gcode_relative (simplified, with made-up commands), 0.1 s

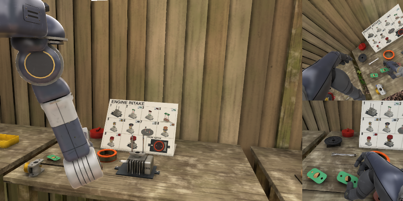R 532 -59 60, 21 56 -80, 97 -24 9, 29, tips 16 17 107, 16 78 108, 7 44 74, -10 40 66, -21 39 60. L 427 30 522, 0 0 -100, -100 0 0, 96, tips 15 12 123, 21 -106 124, 4 -106 125, -13 -107 122, -28 -104 102. Base. Camera -464 -588 533, 97 17 -18, 18 -98 3

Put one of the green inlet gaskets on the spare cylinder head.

T1 G91 G1 X0.8 Y-2.2 Z-10.3 A0.0 B0.0 C-0.2 S28.5
